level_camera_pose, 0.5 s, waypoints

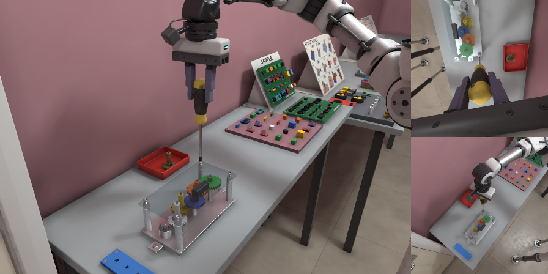R -10 222 654, -1 100 -2, -89 0 46, 33. Base. Camera 1275, 0 44 90, 100 -1 0
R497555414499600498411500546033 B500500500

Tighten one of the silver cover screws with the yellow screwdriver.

R497554414501600499408501460024 B499500500
